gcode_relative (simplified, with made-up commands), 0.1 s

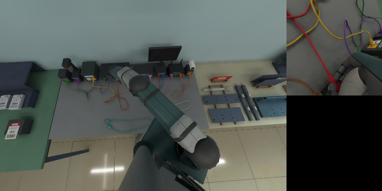R 295 654 31, 56 -8 -83, -55 71 -44, 2, tips 18 34 107, 19 56 108, 6 45 63. Base. Head 31 69. Camera -13 202 903, 31 19 -93, 52 -85 0

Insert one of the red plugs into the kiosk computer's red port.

G91 G1 X0.0 Y0.0 Z0.0 A0.0 B0.0 C0.0 S0.0
M100 (thumb) 0.2 2.1 -1.0
M100 (index) 0.2 -1.0 -1.0
